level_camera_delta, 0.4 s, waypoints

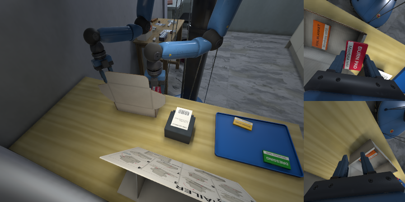R -276 490 619, 11 97 -21, 79 4 61, 36. L -16 518 525, 1 100 0, 99 -1 -11, 53. Base. Camera 635, -6 75 66, 100 7 0

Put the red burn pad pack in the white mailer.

R500500500 L440576508501519501499 B500500500
